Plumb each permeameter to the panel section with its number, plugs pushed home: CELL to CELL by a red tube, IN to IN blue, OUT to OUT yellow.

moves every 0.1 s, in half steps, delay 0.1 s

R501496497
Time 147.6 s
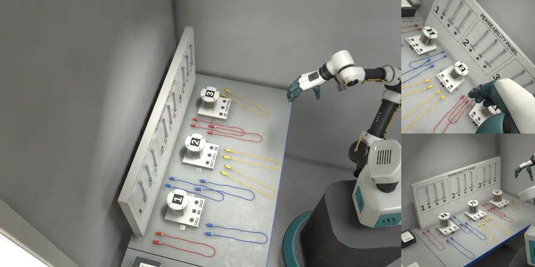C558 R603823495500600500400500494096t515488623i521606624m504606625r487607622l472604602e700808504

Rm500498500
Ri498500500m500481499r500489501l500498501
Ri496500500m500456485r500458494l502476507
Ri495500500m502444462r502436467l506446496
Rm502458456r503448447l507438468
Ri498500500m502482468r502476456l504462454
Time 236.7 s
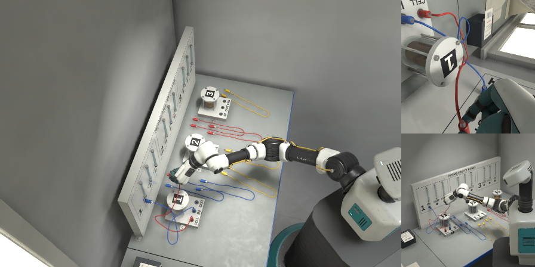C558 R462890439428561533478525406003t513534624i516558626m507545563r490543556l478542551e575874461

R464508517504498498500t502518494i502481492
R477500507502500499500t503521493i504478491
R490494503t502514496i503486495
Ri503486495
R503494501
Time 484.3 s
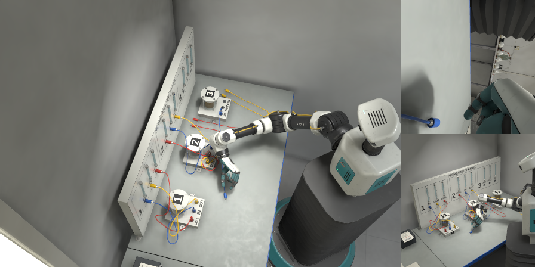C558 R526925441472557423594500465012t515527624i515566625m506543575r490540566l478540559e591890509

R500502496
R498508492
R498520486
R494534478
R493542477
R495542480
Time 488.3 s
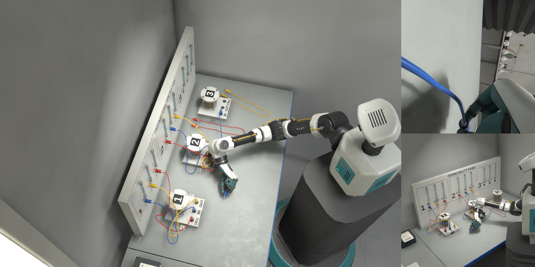C558 R524930437469559425593503464002t515536624i515560626m507545563r490542556l478542551e590894502

R469372519533516522500t501512496r500501500
R455376526534522526500t501515495i503484494
R441380530533524526500t501513496i502486495
R431392536531528527500
R417404540528530526500t501512496i502487495
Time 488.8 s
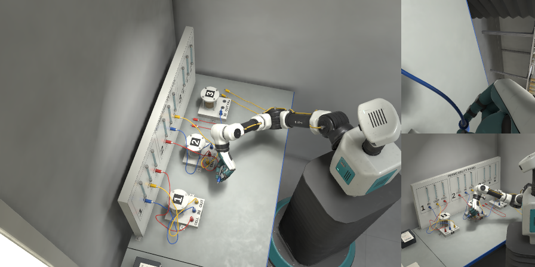C558 R515902443449569448585529456002t515535624i516560625m507545562r490543556l478542551e584883510

R408416544526534527500t501515495i503484494
R403426547524536526500t501518494i503482493
R402440549522536527500t502520492i504479491
R399452549518534524500t502523491i504476490
R412466542515530522500t503525489i505474488
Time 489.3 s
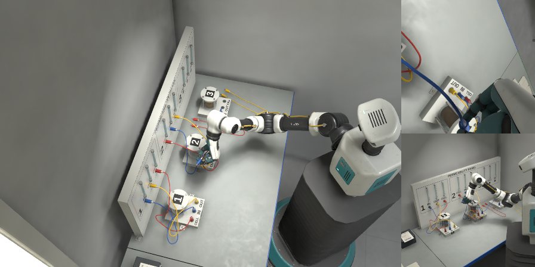C558 R492882455425563479562556445002t515536624i516560625m507545562r490543556l478542551e572880499

R433478532510522515500t502526489i503473487
R463488520505514511500t504525489
R485496510
R498498501t504518493i503480492
Rt502510497i501487496
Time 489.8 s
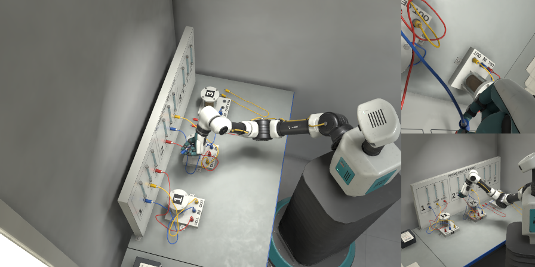C558 R477877463416555496546566440001t514537624i517560625m507545562r490543556l478542551e567878490

hold
hold
hold
hold
B499499499
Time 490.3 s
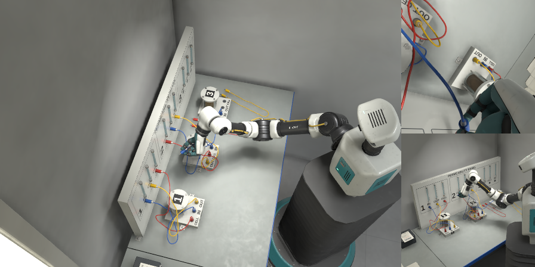C558 R477878463416555497546566440002t515536624i515560626m507545562r490543556l478542551e567878489

B497495496
B493489491
B489482485
B485477480
B481472476
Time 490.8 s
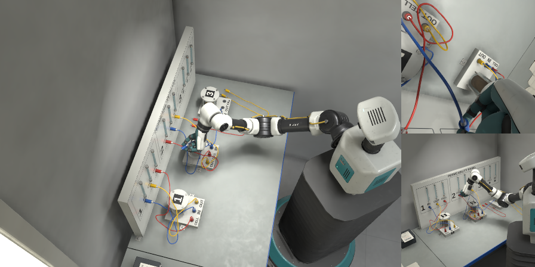C558 R478878471416555499544566439002t515536624i515560626m507545562r490543556l478542551e569878497

B478468473
B476464470
B474462467
B473460466
B473460466
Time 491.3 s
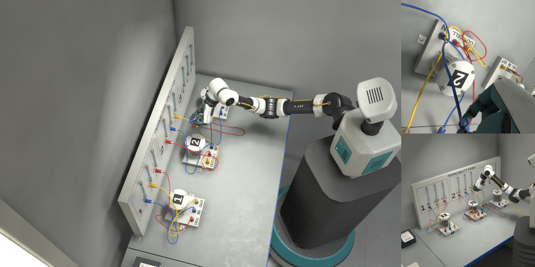C558 R487878509417555507538566435002t515536624i515560626m507545562r490543556l478542551e580878525

B473460466
B474462467
B476464469
B478467471
B480471475
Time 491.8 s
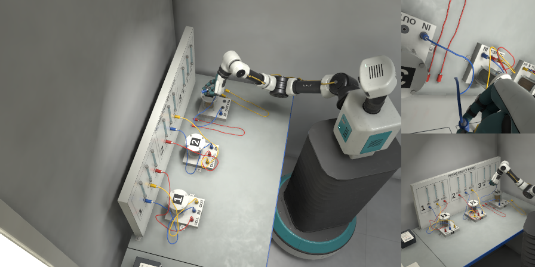C558 R502878552418555517530566431002t515536624i515560626m507545562r490543556l478542551e596878556

B484476479
B488481484
R500496496502500499500 B491486488
B495492494
hold
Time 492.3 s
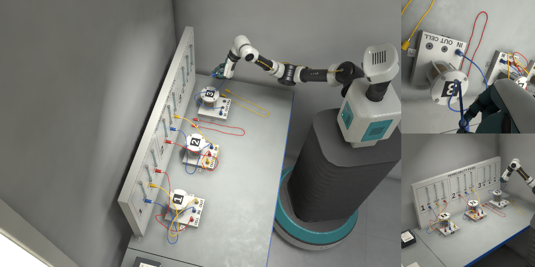C558 R513878577419555522525566429002t515536624i515560626m507545562r490543556l478542551e607878574

hold
hold
hold
hold
hold
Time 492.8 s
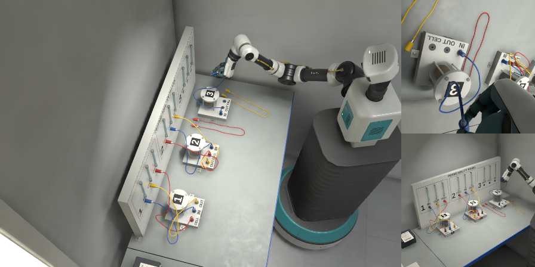C558 R513878577420555523525566430002t515536624i515560626m507545562r490543556l478542551e607878574

hold
hold
hold
R495504503495506503500
R485512510487516506500
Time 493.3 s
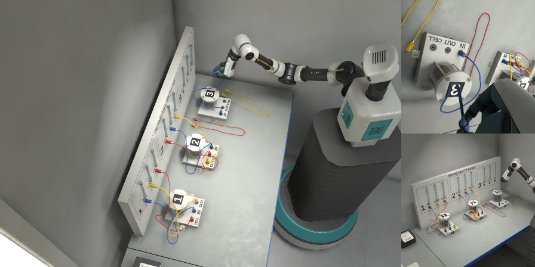C558 R514878578420555523525566429002t515536624i515560626m507545562r490543556l478542551e607878575

R469528519478528510500
R459536526470538517500
R454544533465544519500t500513496i502485495
R455546540464546522500t501516494i503482493
R457544545464546522500t501518493i504480492
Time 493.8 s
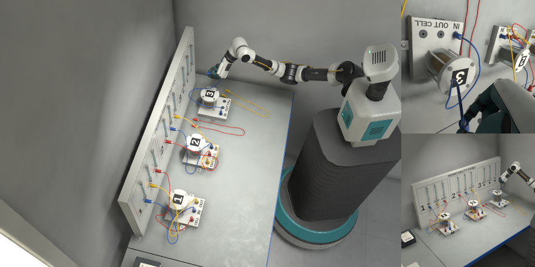C558 R506885583421553531502553415002t515536624i515560626m507545562r490543556l478542551e610880576

R458540547467542520500t502521492i504477490
R455528540477530516500t502523491i504475489
R454516529485518510500t503526489i502472487
R459504517494508505500t505525489
R470498508t508525489
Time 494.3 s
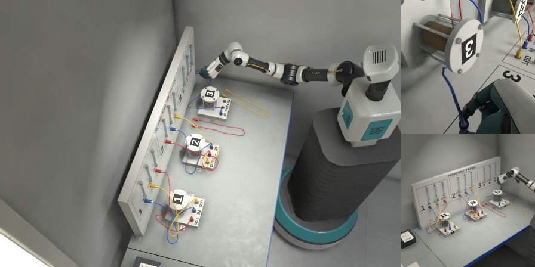C558 R495894594425551542470530409000t512537623i520559626m507545562r490543556l478542551e610881575

R486494502t508522491i502476489
Rt507514495i502483493
Rt504510497i500487495
hold
hold
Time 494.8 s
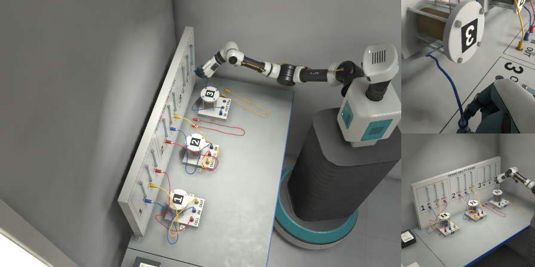C558 R491894595425551542469529410002t516536624i517560626m507545562r490543556l478542551e606878573

Rt501512496
R503496496
R501496497
R496496500497498495500
R491494500496496491500t500513496
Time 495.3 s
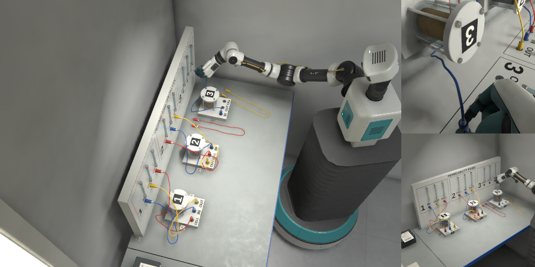C558 R491894595425551542469529410002t517535624i516560625m507545562r490543556l478542551e606878573

R490492498
R492494497500498496500
R496496500
R498496501
R498494501
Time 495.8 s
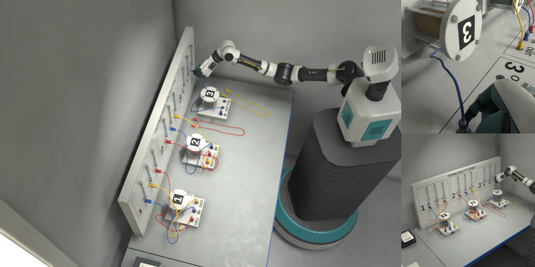C558 R488894595427555540472529408002t516535624i516560625m507545562r490543556l478542551e601873571

hold
R497494499
R497496499t500516494i503483494
R496496500t501519493i504480492
Rt501522491i504477490
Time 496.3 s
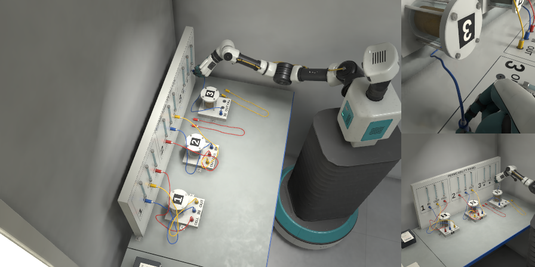C558 R487894595427555540472529409002t517535624i516560625m507545562r490543556l478542551e600872570

R496494500t501524490i504475489
R496496500t501527488i502472486
R493496499t502528487i503471485
R492494502
R490494503i505471486
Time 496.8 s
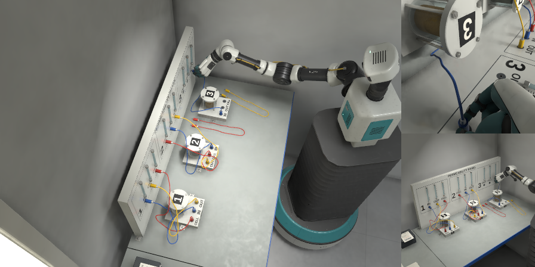C558 R487894596427556540472529408001t517536624i516560625m507545562r490543556l478542551e599871569

R490492503
R490492503
R490492503
Rt499527488
hold
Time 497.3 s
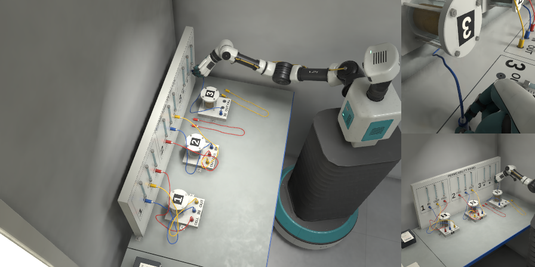C558 R486894596427556539473529408001t519537624i516560625m507545562r490543556l478542551e598870569

hold
R491492509500492500500
R490490511499486498500
R487490511499486498500t497527488
R484492508t500528487
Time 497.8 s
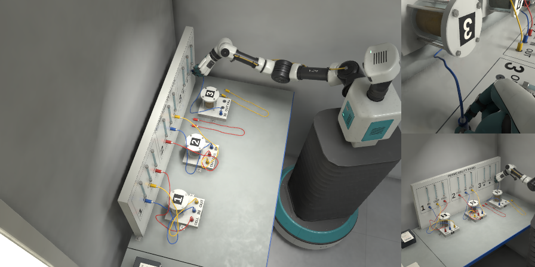C558 R486894596426558535479529407001t519537624i516560625m507545562r490543556l478542551e596867569

hold
hold
hold
R493492503t499521491i504477490
R500492500502502504500t499507498i501492498
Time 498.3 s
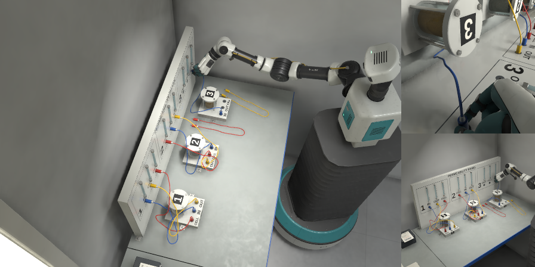C558 R486894596426558533481529406000t520537623i516560625m507545562r490543556l478542551e594863569

R507494497504502503500t500499500i500501500
R514496493508502503500t500497500i500503500
R522498490512502501500t500495500i500504500
R527498487515500499500t497489500i500508499m500499505r500498504l501498503
R529496486517500498500t496490501i499506500m500499504r500499503l501497504
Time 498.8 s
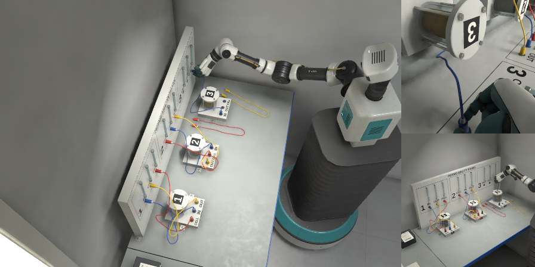C558 R488894595425555537480534408007t520533624i516565625m507545562r490543556l478542551e598870570

R525496488517500498500t496493501i499503500m500500506r500498507l500499504
R516498492m499500506r500500504l500499502
Ri500499500m500500504r500500504l500500502
Rm500500502r500500502
Rm500500502r500500502l500500502
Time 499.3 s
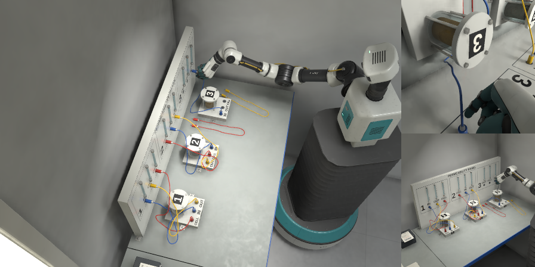C558 R492894594426553542480542411017t516524625i515569625m506544571r490541563l478540556e602876570

Rr500500502
Rm500500502l501500502
Rm500500502r500499501
R505494497r500499501
Rl500500501
hold
Rl500499501
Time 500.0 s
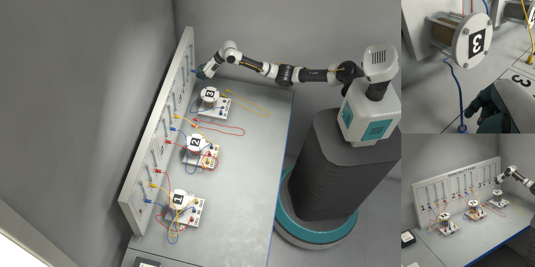C558 R492894594426553541480542411017t516524625i515569625m507544574r490540566l478539560e603876570

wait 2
R501498497t499504499i500497499
R500500496t500508499i501493499m500500498r500500498l501501498
Rt500511500i501490500m500500501r500500501l501500500
Rt500509500i501491501r500500501
Rt500501500i500499500m500500501r500500501l500500501
Rt500507498i501493498m500500497r500500497l500501498
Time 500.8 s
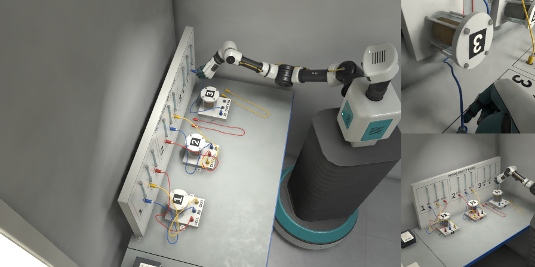C558 R492895594426553542480542411002t515535624i516559626m507544574r490540566l479539559e602876570

Rt499500500i500498500m499500500r500500499l500501500
Rt500504499i500494499m500500499r500500499l500500499
Rt501505498i501494498m500500497r500500497l500500498
R502496499t501506498i501493498m500500497
R498492501m500500497l501500497
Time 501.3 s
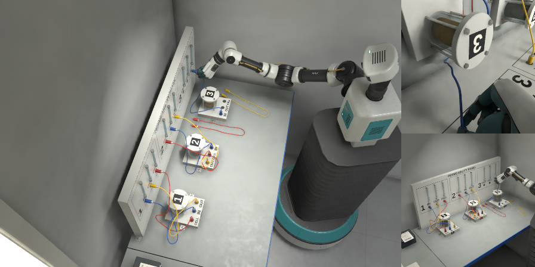C558 R491895594426553541480542411000t515538623i516555624m506544571r490540563l479540557e602876570

R496490502t500504499i500496499m500500497r500500497l501501498
R494488501t500505499i501495498m500500497l501501498
R492492502m500500497r500500497l500500498
R492496502t500502499i500498499m500500497r500501498l500500498
R490496503t500502499i500498499m500500497
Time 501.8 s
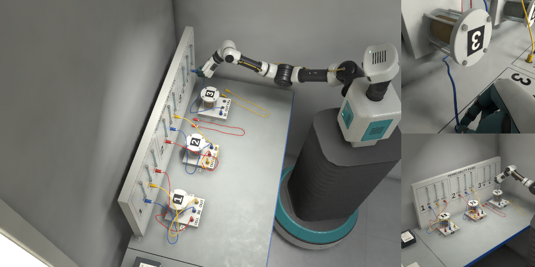C558 R490894594426553541480542411000t516540623i517552624m506544567r490540559l479540554e601874569

R488494503t499503499i500496499r500501499l500501498
R487496504m500501498r500501498
R485496505m500501498
R481496507
Rt498503499r499501499l500501499
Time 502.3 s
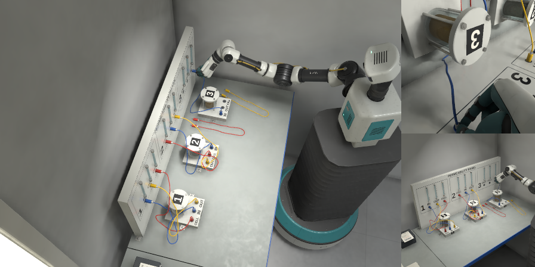C558 R490894594426553541481542411000t518540622i517552624m506545563r490541557l478541552e599873568

Rt498501500i500498499
Rm500499501r499501500l500500501
Rt500502500i501497499r500500501
Rt500503499m500500501l501499501
Rt499498501i499503501m500499510r500498509l501497508
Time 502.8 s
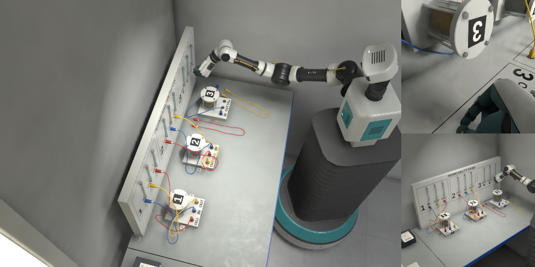C558 R487894595426553541480542411000t516540623i517552624m506544564r490542557l478542552e597871568

Rt499496501i499504501r500498508l501498507
Ri499504501
R504496498t500489501i499511501r500500502l500500502
R507496497t500487501i499513501m500500501r500500501
R512496497i499511500
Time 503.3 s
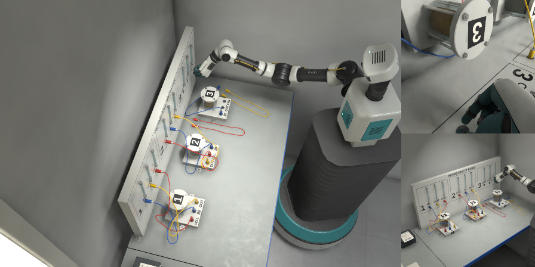C558 R487894595426553541480542411004t515533624i516561625m506544574r490540565l479539559e598871568

R513496496
R515498495
R515498495
R515498495
R515498495
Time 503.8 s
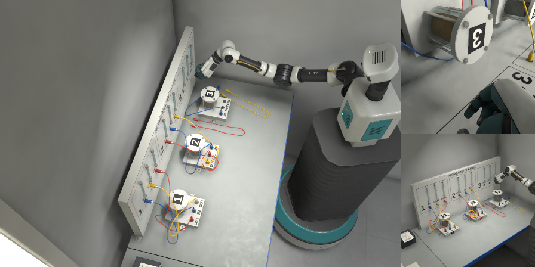C558 R490894595426553542480542411016t515525625i515569625m507543574r490540566l478539560e600874569

R515498495
hold
R505496497
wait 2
Rt500501500i500499500
hold
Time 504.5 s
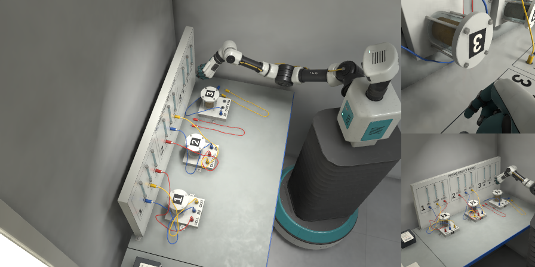C558 R492894594426553541480542411015t515525625i515568625m507543574r490540566l478539560e602876570

hold
R507492497
R514490493
R527484487
R538478482
R540476481
R532482484
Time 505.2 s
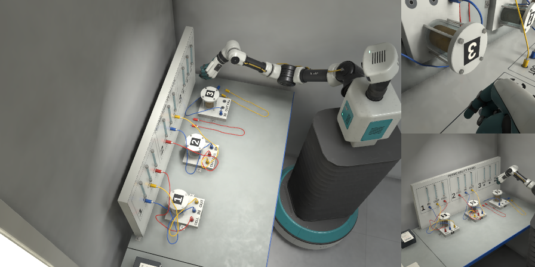C558 R497892592426553542480542411015t515526625i515568625m507543574r490540566l478539560e606879573

R520490490
R509494496
hold
hold
hold
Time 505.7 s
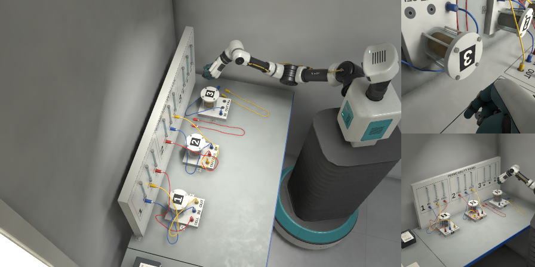C558 R500890590426553542480542411015t515526625i515568625m507543574r490540566l478539560e610881575

R504496498496506500500t500503499i500498499
R507498501491516500500t500510498i501491498m500500498r500500499l500500499
R511500504482530500500t500506499i500496499m499500500r500501500
R514504506475540499500t501513496i502489497m500500498r500500498l501501498
R516506506469548500500t500495501i499504501m500500501r500500501l501500501
R517510507467550500500
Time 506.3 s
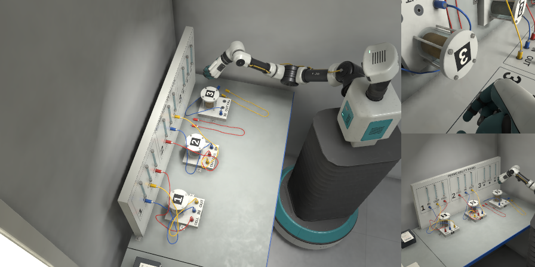C558 R501891592434558547466533412003t516534623i516561624m506543573r490541565l478539559e611882575

R518512509466552499500
R519514511466552499500
R518516509466554499500
R518520509467554500500
R517520512467552500500
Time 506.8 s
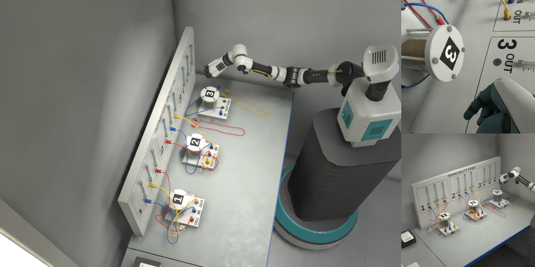C558 R506896594457573553431510428012t515528624i515566625m506543574r490540566l479539560e614885574

R518526514466552499500
R518526514466552499500
R517528512466554499500
R519530511466554499500
R519534513466554499500
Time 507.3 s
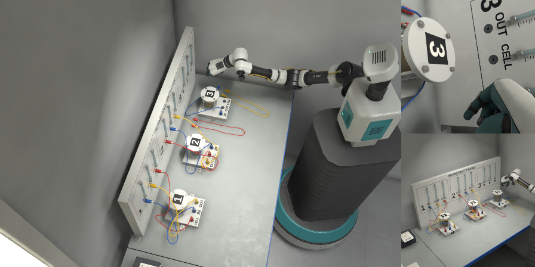C558 R510903597479587544407496464012t515527624i515566625m506543574r490540566l479539560e616888573

R520538515466554499500
R519538515467552500500
R519540515467552500500
R519542515467552500500
R519544515468552498500
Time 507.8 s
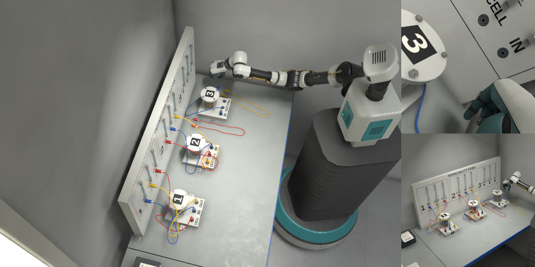C558 R515913600495597523401492509012t515527624i515566625m506543574r490540566l479539560e617889573

R518544514471548499500
R516534510475538499500
R512524507482526500500
R508510503
hold
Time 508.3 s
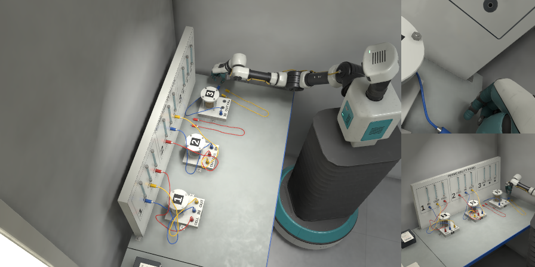C558 R519924603500600501410500544012t515527624i515566625m506543574r490540566l479539560e618890573

hold
hold
R502508499
R502522499
R504540498
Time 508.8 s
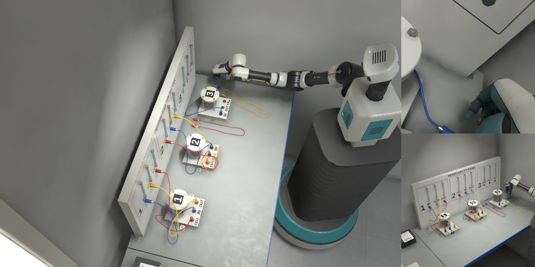C558 R519925603500600500411500545012t515527624i515566625m506543574r490540566l479539560e618890573

R503550496
R503550496
R501540497
R502524499
R502516499
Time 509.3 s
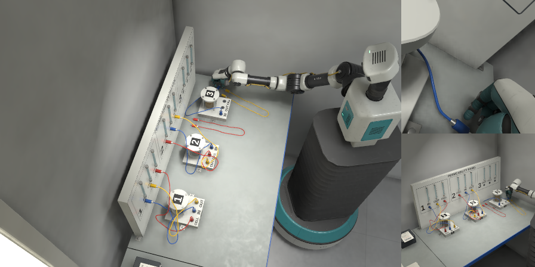C558 R519937603500600500411500545012t515527624i515566625m506543574r490540566l479539560e618892570

hold
hold
hold
Rt500506500i500497500
hold
hold
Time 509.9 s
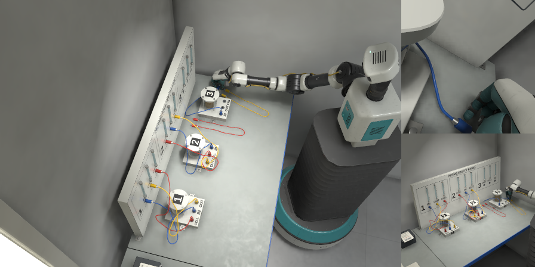C558 R519938603500600500411500545011t515528625i515565625m506543574r490540566l479539560e618892569

Rt500506500i500497501
Rt500505500i500497501
Rt500506500i501495500
Rt500506500i501493500
Rt500507498i501492498l500500499
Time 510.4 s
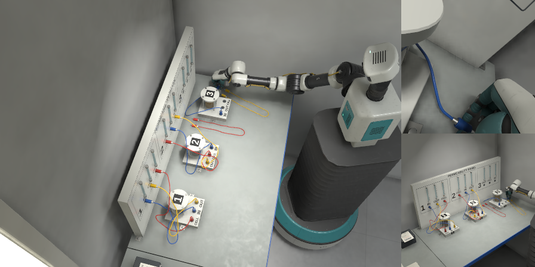C558 R519938603500600500411500545003t515534625i516561626m506543574r490540566l479539560e618892569

Rt502518493i503483493m500500497r500500497l500500498
Rt503527488i505473487l501500497
Rt503529487i505473487m500500497r500500497
Ri505472487m500500497r500500497l501501497
Rm500500497r500500497
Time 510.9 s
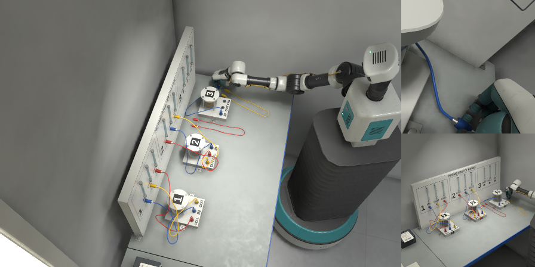C558 R519938603500600500411500545001t515536624i516559625m506543571r490540563l479539557e618892569

Rm500500497r500500497l500500498
Rm500500497r500500497l500500498
hold
Rt504528487m500500497r500501497l500501498
hold
R504496498m500500497l500501498
R504486498
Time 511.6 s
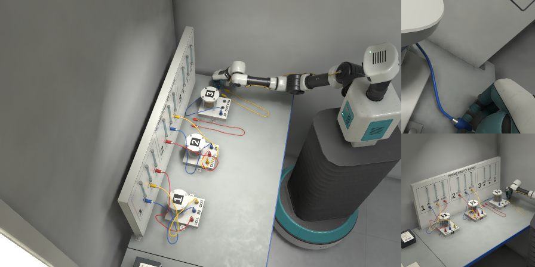C558 R519938603500600500411499545001t515536624i516559626m507544565r490541558l479540552e618892569

R504470498t504528488m500501498r500501499l500501499
R504450498
R501438497
R500434496r499501499
R496434495
